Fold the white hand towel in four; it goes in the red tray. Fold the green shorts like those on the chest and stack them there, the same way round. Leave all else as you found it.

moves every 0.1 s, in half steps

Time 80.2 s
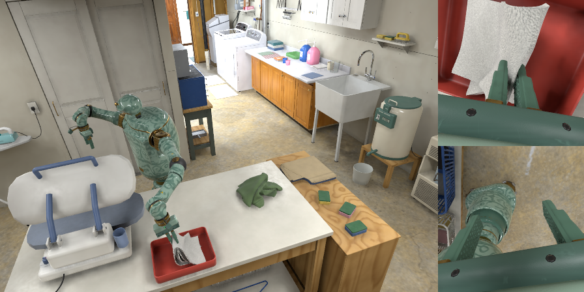C531 R254729670500600500432500573080e235691738 L424764478529594484408522467010e426706558

L536448513
L536448513500498498500
L536450513501498496500
L537450511501500496500
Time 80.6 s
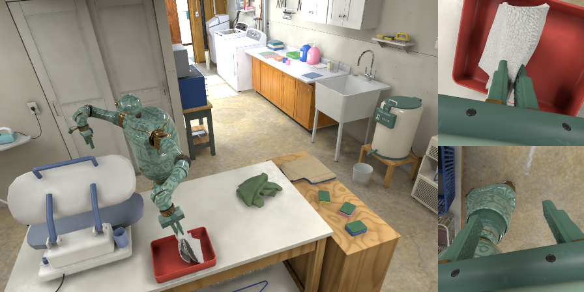C531 R254729670500600500432500573080e235691738 L432753481530594484409523466010e431704561

L538448514501500496500
L538450514501498496500
L540454514501498494500
L544456514503498494500
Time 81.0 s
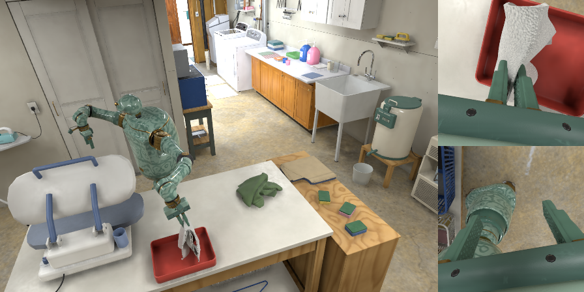C531 R254729670500600500432500573080e235691738 L440742484532593485410525466010e434703563

L548460517503498494500
L554466518501498492500
L556472518501498490500
L558476518503498490500
